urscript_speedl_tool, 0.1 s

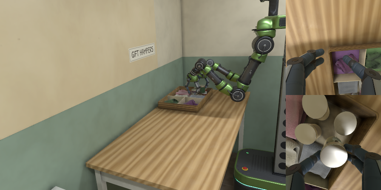R 525 612 2114, 0 100 0, 100 0 1, 45, tips 0 -32 145, 12 31 146, -12 30 146. L 348 533 1708, 0 100 -1, -77 0 64, 43, tips 0 31 145, 12 -29 147, -12 -29 147. Base. Camera 1500, -2 29 96, 100 8 0

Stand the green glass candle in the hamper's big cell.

speedl(in_tool([0.003, 0.005, 0.023, 0.00, 0.00, 0.00]), a=5) # right
rq_move(194) # right
set_thumb([0.000, 0.000, 0.000]) # right
set_index([0.000, 0.000, 0.000]) # right
set_middle([0.000, 0.000, 0.000]) # right
speedl(in_tool([0.000, 0.000, 0.000, 0.00, 0.00, 0.00]), a=5) # left
rq_move(169) # left
set_thumb([0.000, 0.000, 0.000]) # left
set_index([0.000, 0.000, 0.000]) # left
set_middle([0.000, 0.000, 0.000]) # left
set_base([0.000, 0.000, 0.00])
